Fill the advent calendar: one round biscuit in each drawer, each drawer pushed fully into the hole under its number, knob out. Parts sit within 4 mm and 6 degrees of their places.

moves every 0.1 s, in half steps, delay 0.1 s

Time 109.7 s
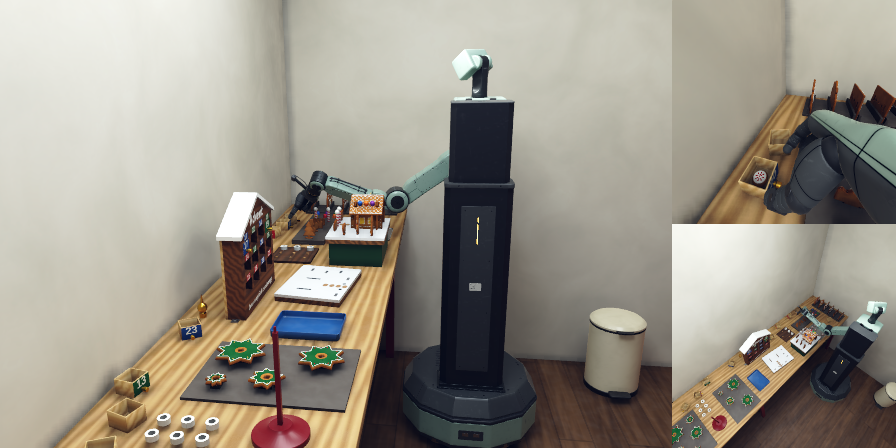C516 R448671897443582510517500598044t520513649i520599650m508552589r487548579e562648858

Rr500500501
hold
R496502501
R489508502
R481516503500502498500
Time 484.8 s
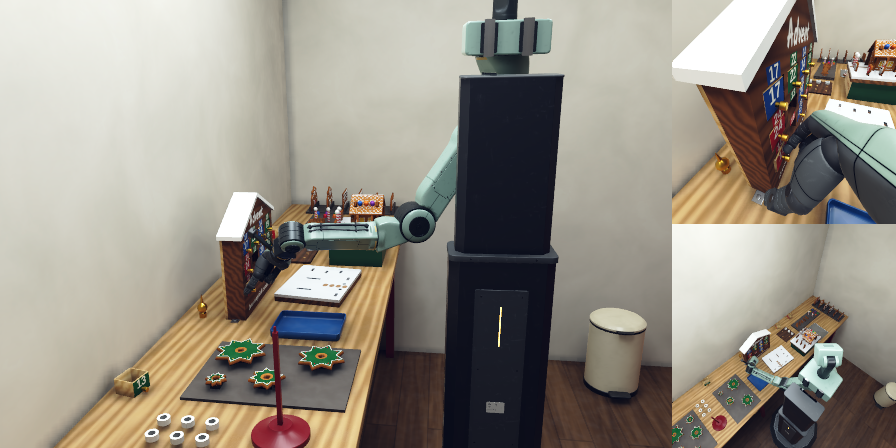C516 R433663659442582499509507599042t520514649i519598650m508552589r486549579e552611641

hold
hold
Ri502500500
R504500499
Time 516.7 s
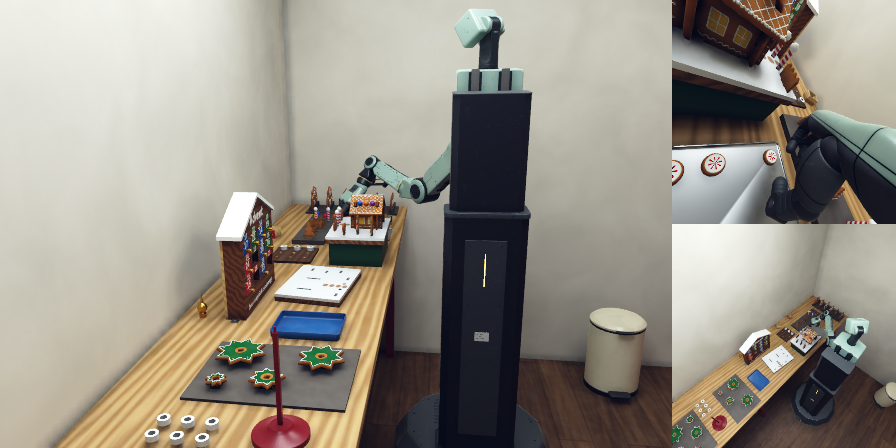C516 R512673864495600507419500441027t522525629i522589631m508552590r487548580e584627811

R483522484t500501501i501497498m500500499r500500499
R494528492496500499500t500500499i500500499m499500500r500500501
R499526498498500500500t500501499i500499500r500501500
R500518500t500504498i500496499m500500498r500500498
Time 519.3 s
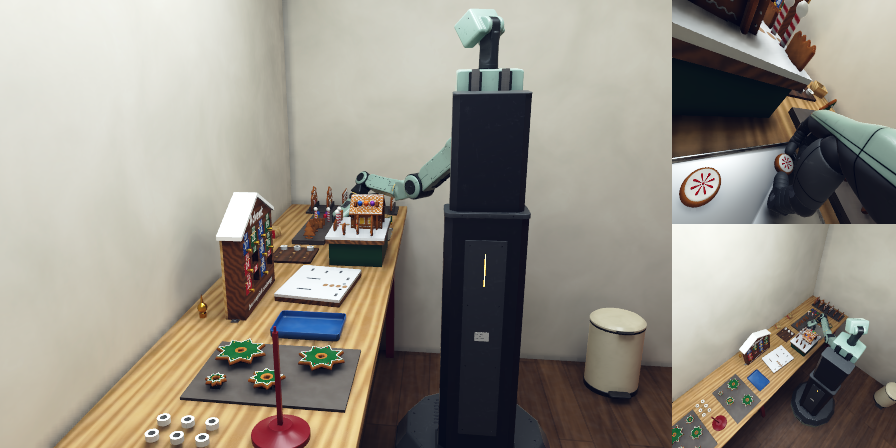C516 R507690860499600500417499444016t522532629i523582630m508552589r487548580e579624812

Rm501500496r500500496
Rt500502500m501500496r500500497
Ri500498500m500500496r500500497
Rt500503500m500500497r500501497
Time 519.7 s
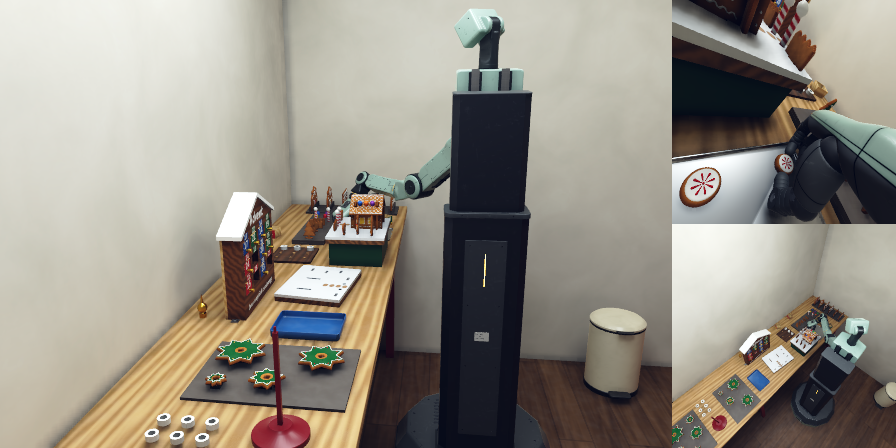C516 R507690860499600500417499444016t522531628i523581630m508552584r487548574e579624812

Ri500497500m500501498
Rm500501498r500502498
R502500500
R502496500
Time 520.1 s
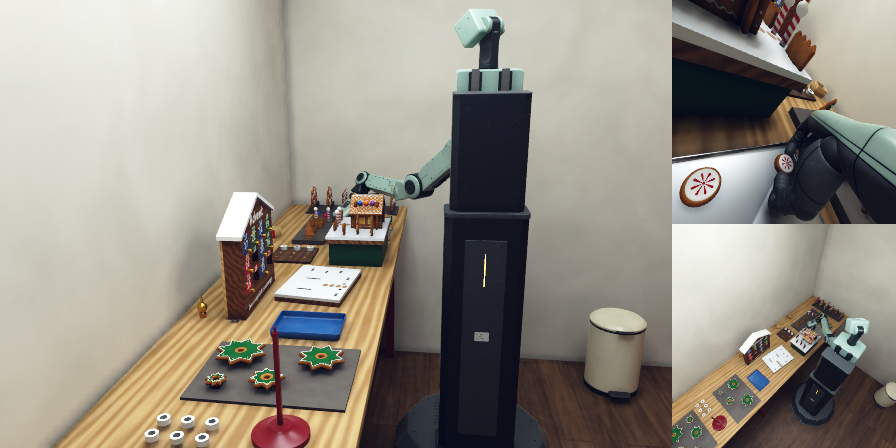C516 R507690860499600500417499444016t522532629i523581630m508553580r487550571e579624812

R500494498t501503499
R500490500
R500484500
R500470500
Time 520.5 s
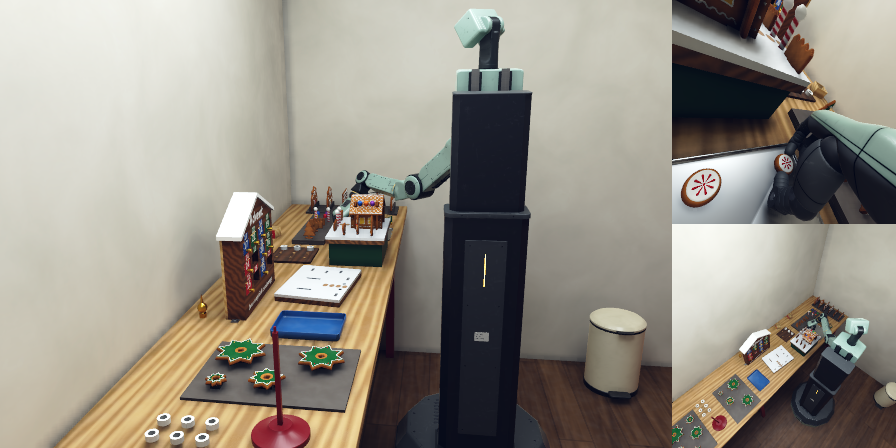C516 R507688860499600500417500444016t523532629i523581631m508553580r487551571e580624812

R501460502500504500500
R508468510500512500500
R517482516498520500500
R523488522498528500500
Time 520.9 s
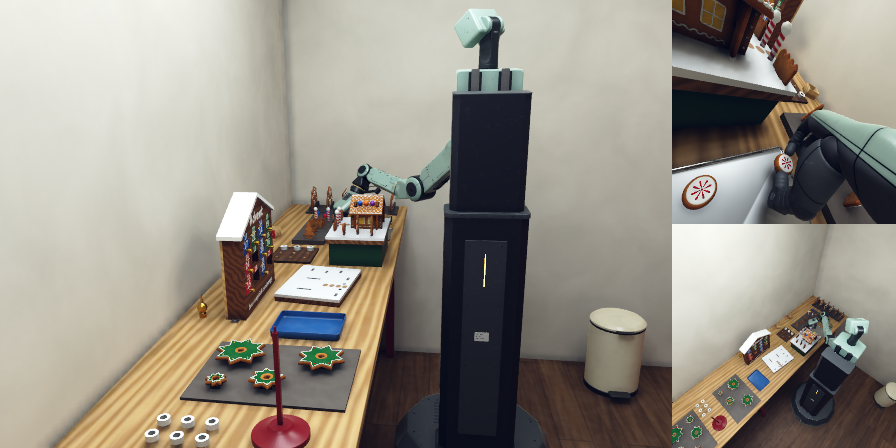C516 R508681862499600501414500449016t523532629i523581631m508553580r487551571e581626811

R526488529500532500500
R528492529500534500500
R528492529500536500500
R528492529500538500500
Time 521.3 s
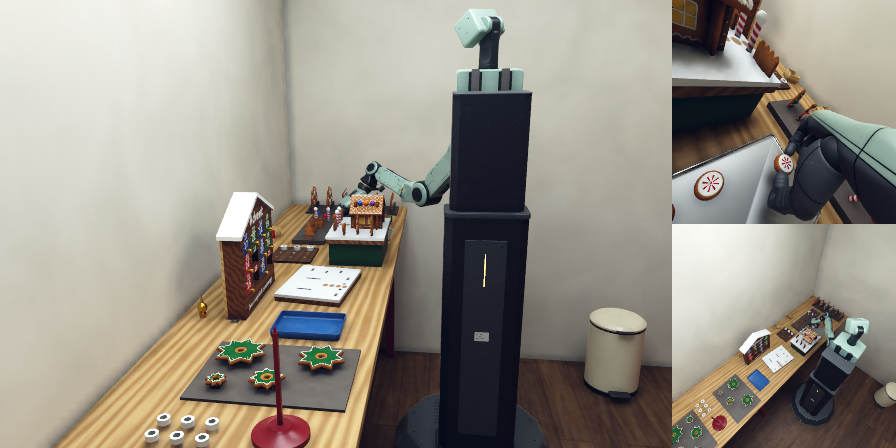C516 R514679868500600500404500472016t523532629i523581631m508553580r487551571e586631809

R528492529500538500500
R530494530500536498500
R528494529502536499500
R528494529502536500500
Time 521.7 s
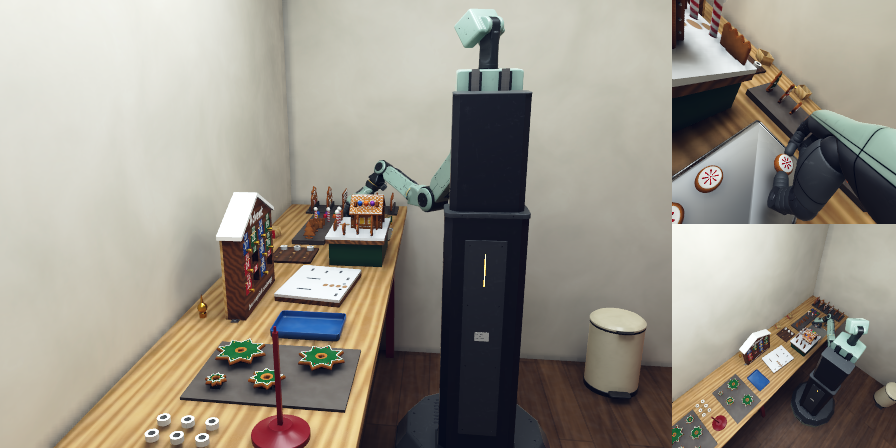C516 R520677875500600500400500501016t523532629i523581631m508553580r487551571e592635806

R528494529500536500500
R527494531500536500500
R527492531500536500500
R528492529500536500500
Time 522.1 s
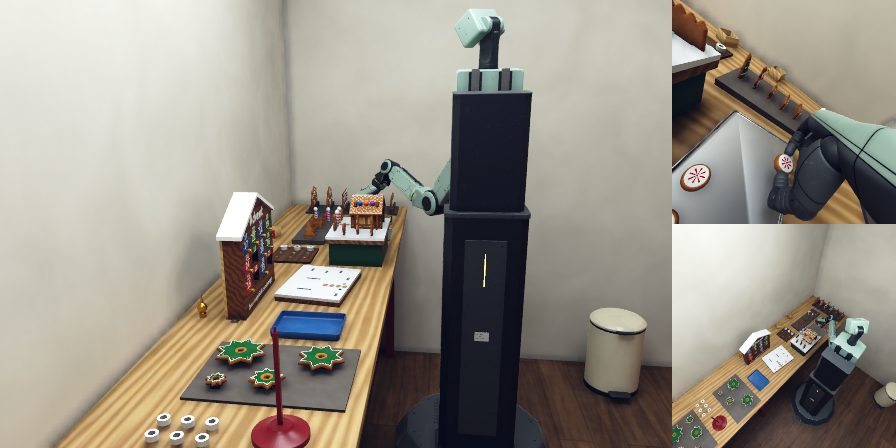C516 R527676882500600500404500529016t523532629i523581631m508553580r487551571e596639804

R528490529502536499500
R528490529502536499500
R528492529500536500500t500502499i501496498
R528492529500536500500
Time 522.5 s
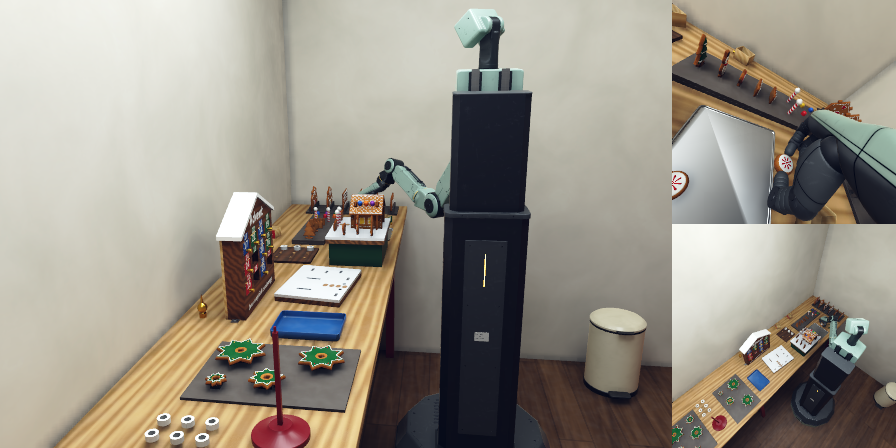C516 R533674889500600500417500555016t523532629i523581631m508553580r487551571e598641802

R528490529500536498500
R528488529500536498500
R525488531502536500500
R527488531502536500500
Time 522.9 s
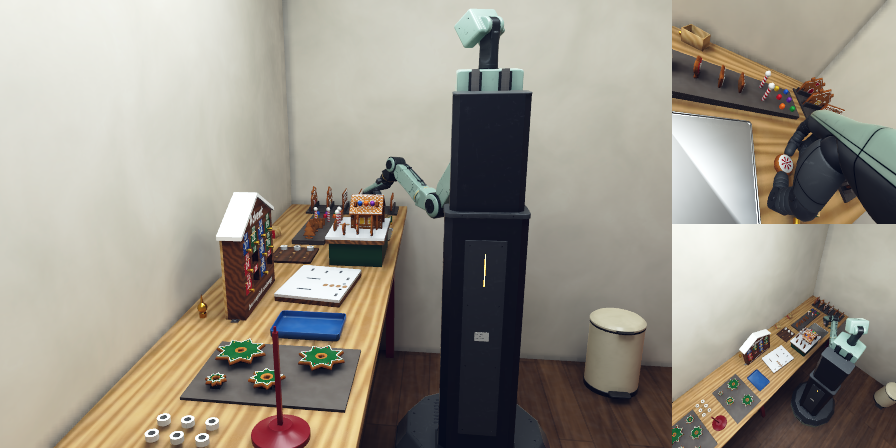C516 R539671895500600500436500577016t523532629i523580630m508553580r487551571e598641802

R528490529500536498500
R528490529500536498500
R528490529500536498500
R528490529500536498500
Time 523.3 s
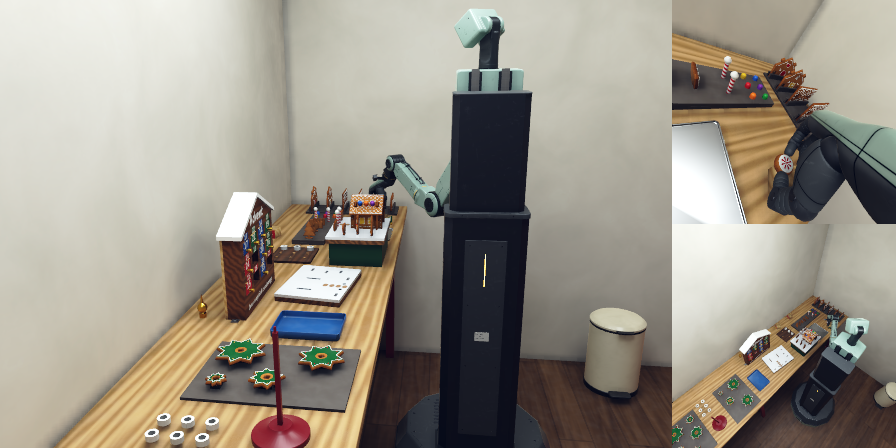C516 R545669902500600500460500592016t523532629i523580630m508553580r487551571e598640803

R526490529500536500500
R524494527502534500500
R521498522502528499500
R513510515500518498500
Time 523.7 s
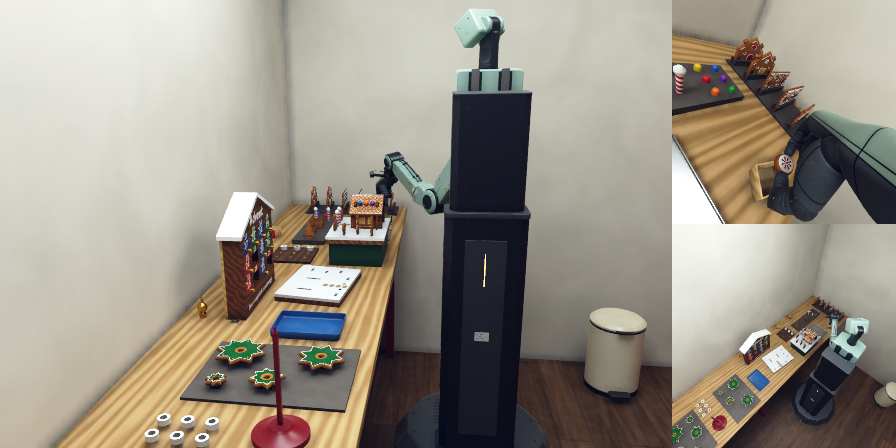C516 R551668909500600500486500599016t523532629i523580630m508553580r487551571e597638806

R506520508500510498500
R503526503
R500526500500500500500
R500514500
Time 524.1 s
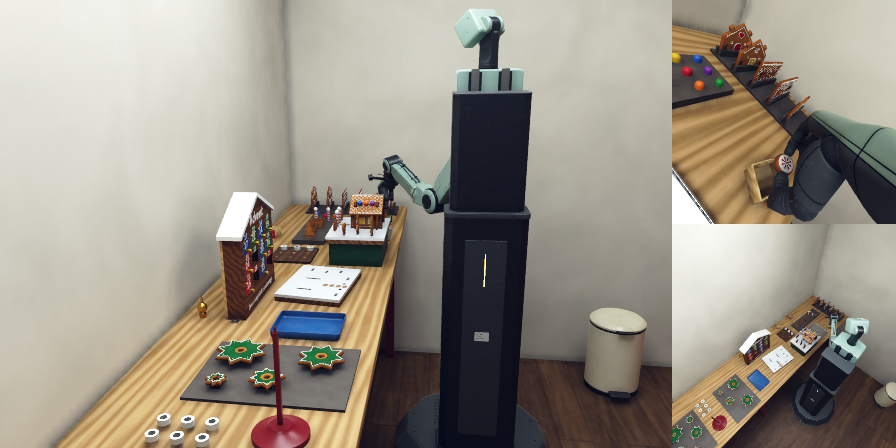C516 R553672910501600500493500600016t523532629i523580630m508553580r487551571e596637806

hold
R500500500
hold
hold
R500502498
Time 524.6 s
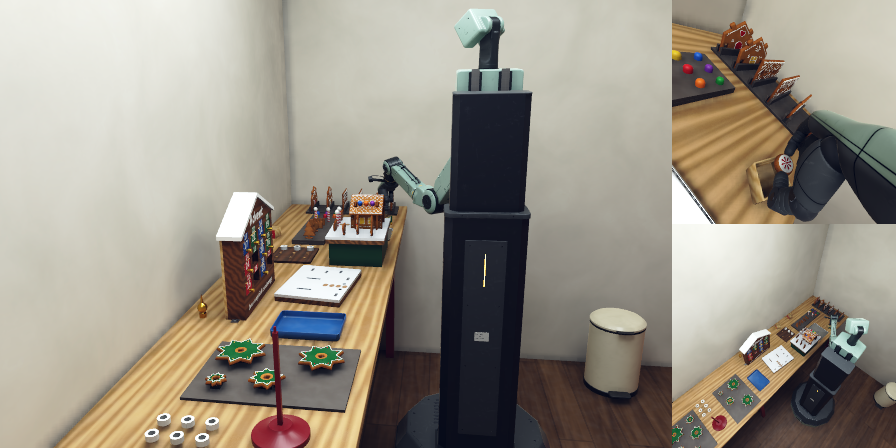C516 R553673910500600500492500600016t523532629i523580630m508553580r487551571e596638806

R500508498500498500500
R500516498
R501522496500496500500
R501524496
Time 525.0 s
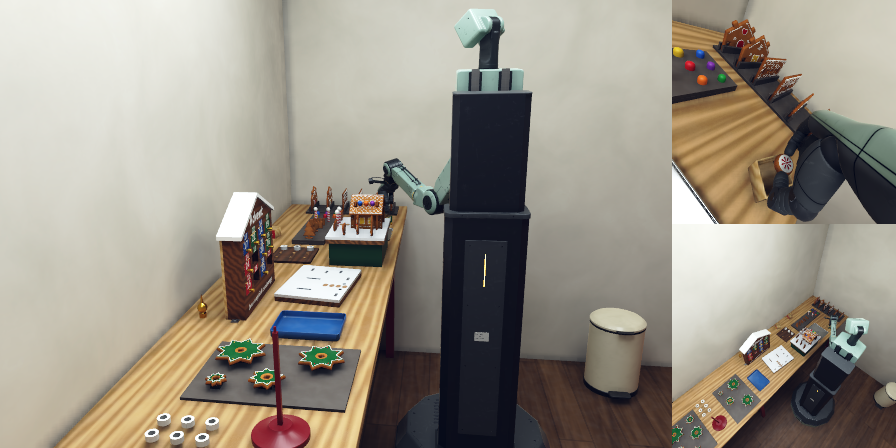C516 R553676910500600500491500600016t523532629i523580630m508553580r487551571e597638805

R502524499
R500518500
R500510500
R500504500
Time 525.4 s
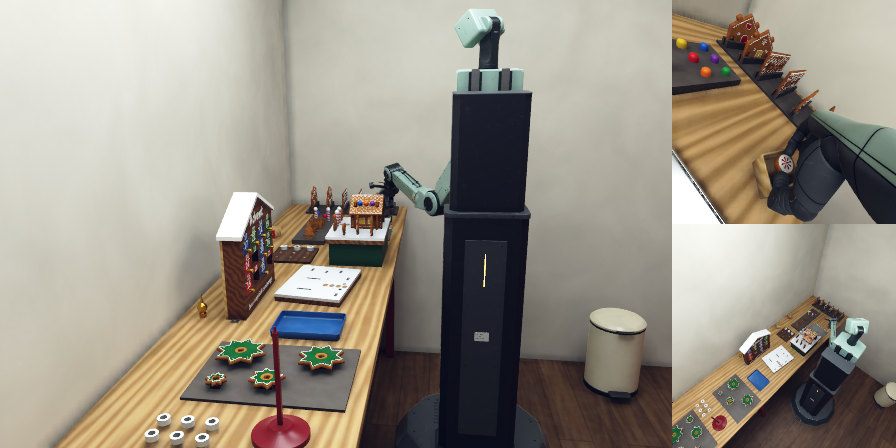C516 R553681910500600500490500599016t523532629i523580630m508553580r487551571e597639804

Rt500502500i500498500
Rt500501500i500499500
Rt500499500i500501500
hold
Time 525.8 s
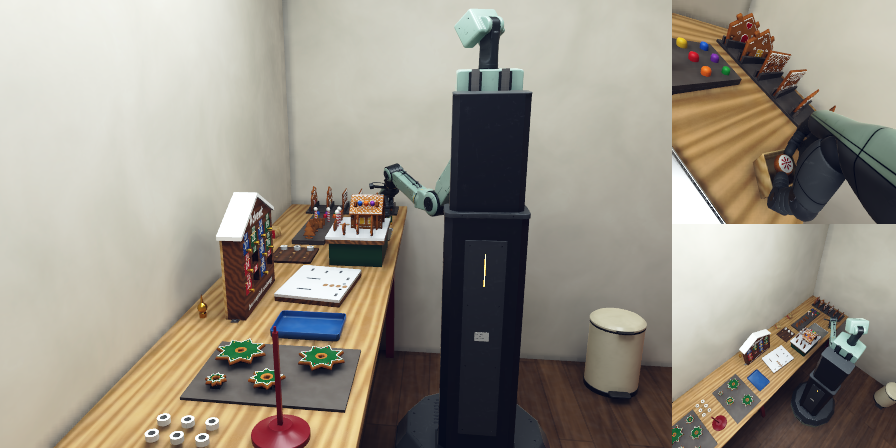C516 R553681910500600500490500599016t523532629i523581630m508553580r487551571e598639804

Rt500499500
Rt500498500i500501500
Rt500496501i500503500
Rt500497500
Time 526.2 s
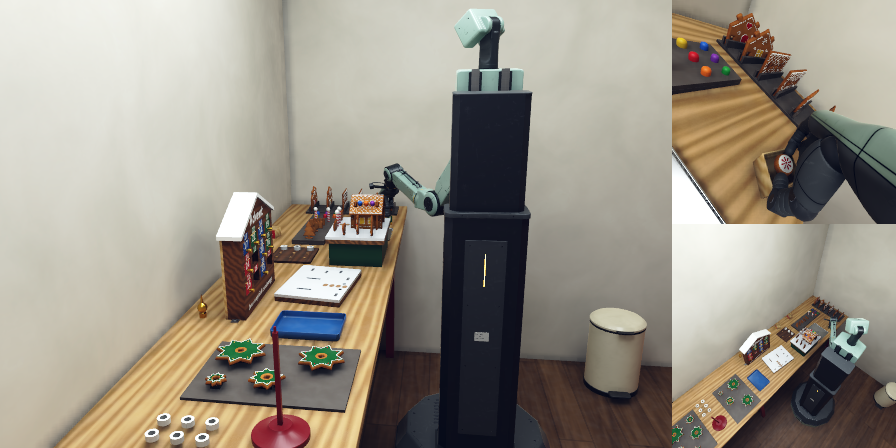C516 R553681910500600500490500599019t523530629i523582630m508553580r487551571e598639804

Rm500500504r500499503
Rr500499504
R500498500
R500488500
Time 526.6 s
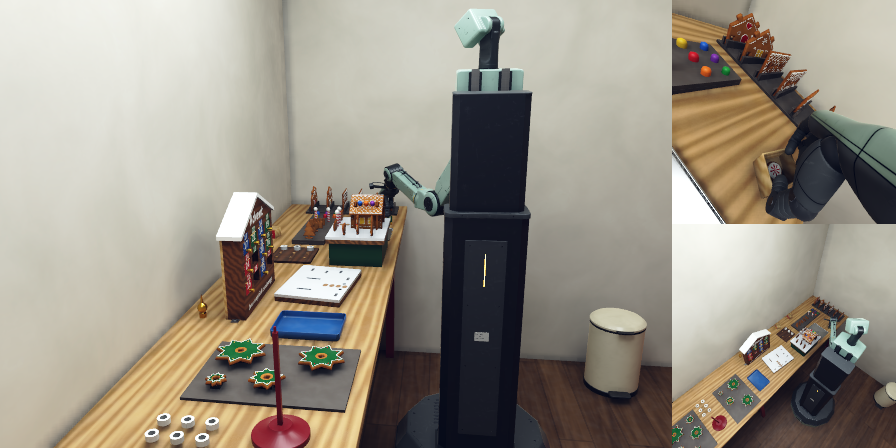C516 R553681910500600500490500599022t522527629i523585630m508553583r487550574e598639804

R500476500i499500500m500500503r500499502
R500470500m500500504r500499503
R500472500m500500504r500499504
R500484500m500500503
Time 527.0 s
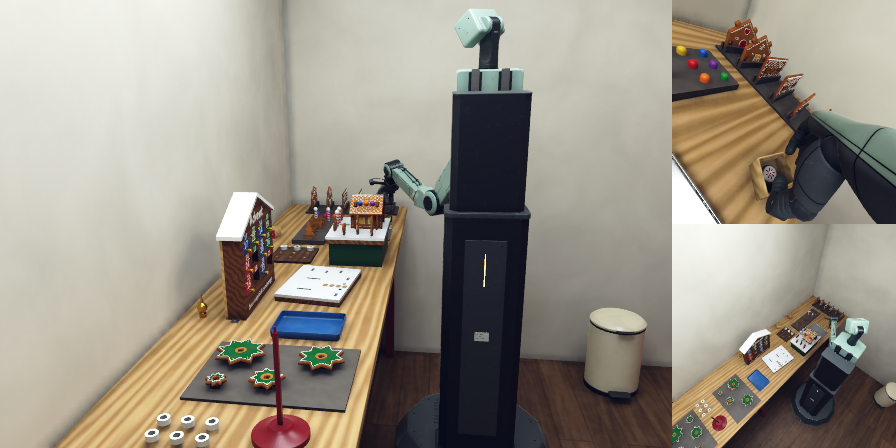C516 R553676910500600500490500599022t522527629i522585630m508553587r487549577e597639805

Rr500500502
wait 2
Ri500501501
Rt500498504i499505507
Rt500488515i497517517
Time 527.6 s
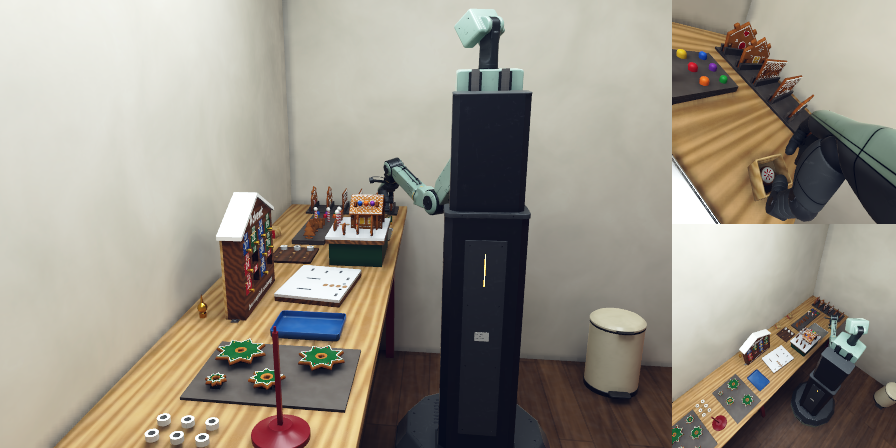C516 R553674910500600500490500599023t522527629i522585631m508553589r487548579e597638805

Rt500476519i497530517
Rt499466514i499532509
Rt497472504
Ri500509499
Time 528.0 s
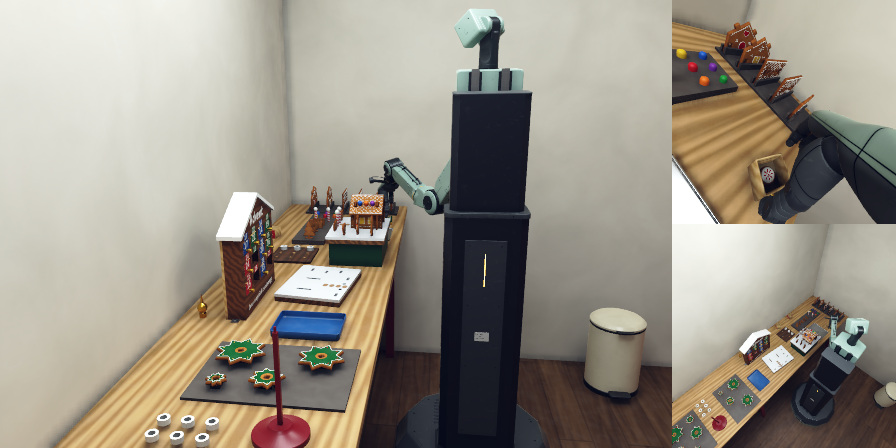C516 R553674910500600500490500599070t522497649i519620649m508553589r487548579e597638805

Ri500502500
hold
hold
R502498499499502504500t500506501i500499500
R505496497501506506500t500509501i500496501
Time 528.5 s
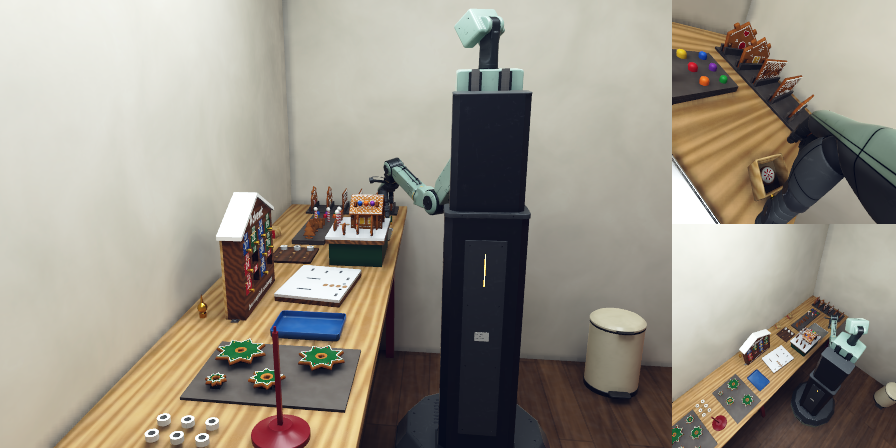C516 R553674910500600500490500599082t520488648i519625648m508553589r487548579e597638805

R507496496500510510500t500512501i500493502
R510496494498514516500t500511500i500490501
R512494493499520520500t500511500i500489501
R513494491501522523500t500510500i500489500
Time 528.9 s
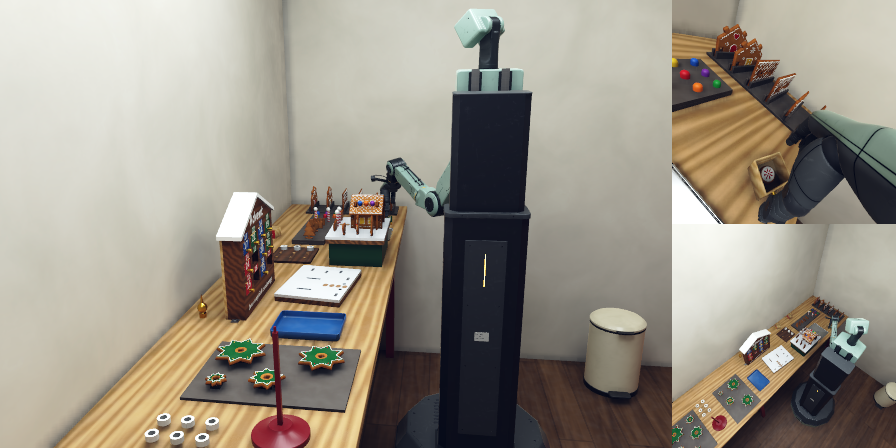C516 R554674909492600500497500600066t520500649i520617650m508553589r487548579e599640804

R513494489503524523500t500505500i500490500
R515492489503524523500t500503500i500501500
R515492489504522524500t500506500i500498500m500500498r500500498
R513494489504524524500t500502500m500500501r500500501
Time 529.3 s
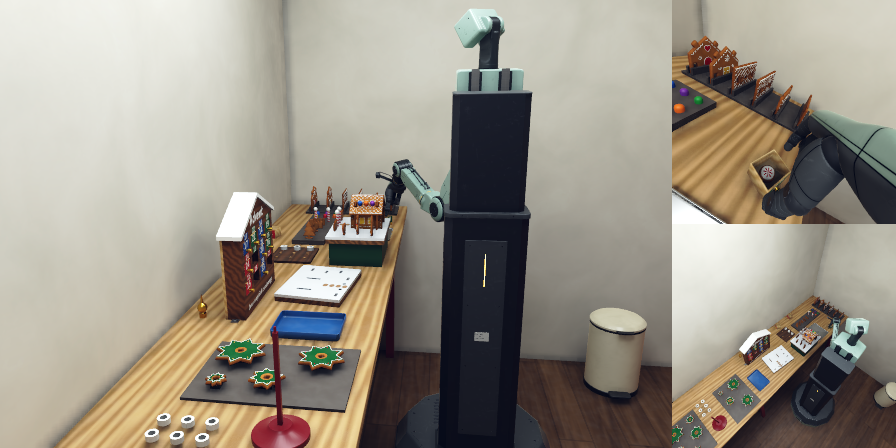C516 R556672907474597504516500599051t520509649i520606650m508553589r487548579e603644799

R513494489506524524500i500498500m500500501r500500501
R513494489509524523500i500497500
R512494486509524523500
R512494486509522523500
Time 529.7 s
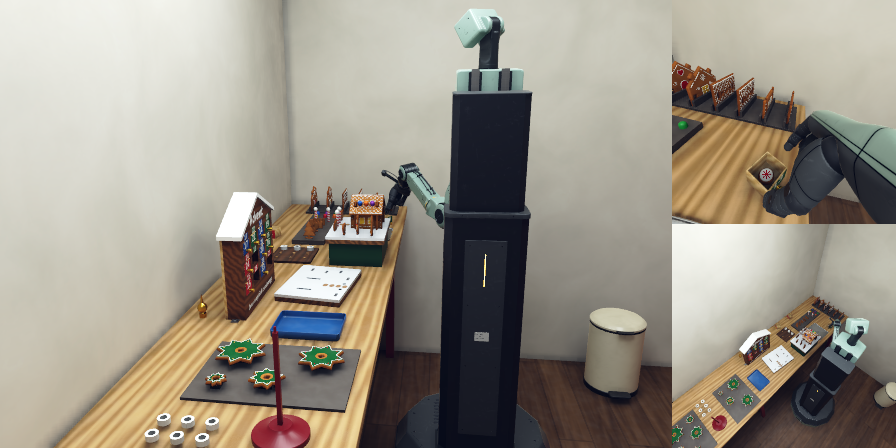C516 R559670905459590516534499594048t520511649i520605650m508553590r487548580e607649791

R512494486509522523500t500502500i500500499
R512494486511524521500t500505500i500497500m500500497r500500497
R509494488512522519500t499500500i500499500m499500500r500500499
R509498488512520517500m500500501r500500501
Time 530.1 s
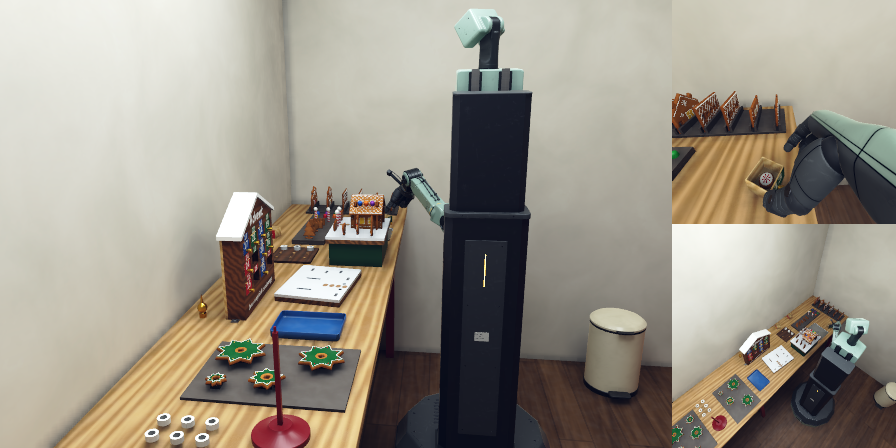C516 R561668902448580531551500586046t520513649i520602650m508553589r487548579e610653782

R508502492509516513500r500500502
R503508495506512510500t500498500r500500501
R501516496
R500520498
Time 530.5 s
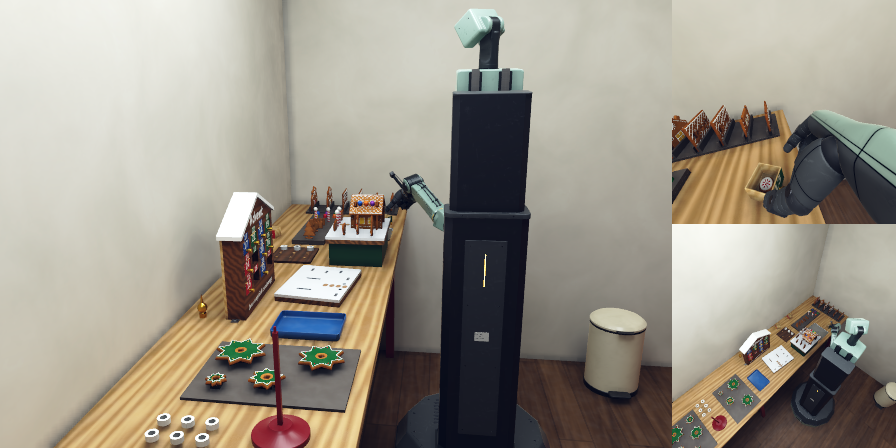C516 R562668901444571543561500579046t519512649i520601650m508553590r487548580e612656776

hold
R500504500502500500500
R500500500
hold
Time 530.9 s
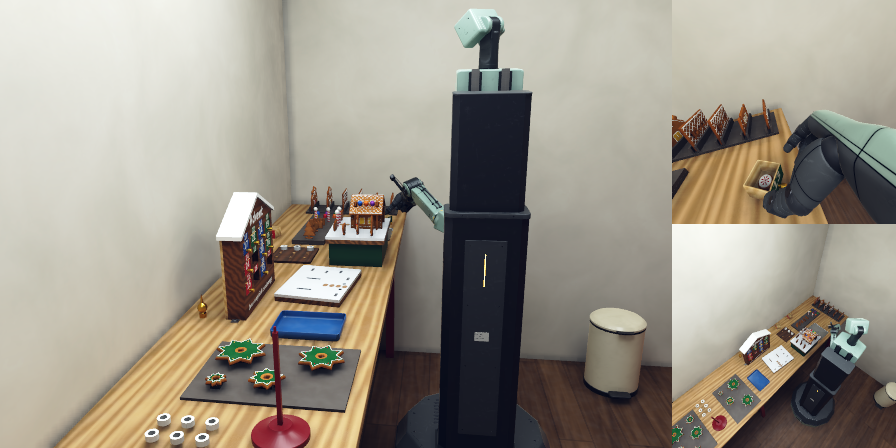C516 R562671901444570544561500579047t519511649i520601650m508553590r487548580e613656774

hold
hold
R495506505
R489512512
R479522518498500500500
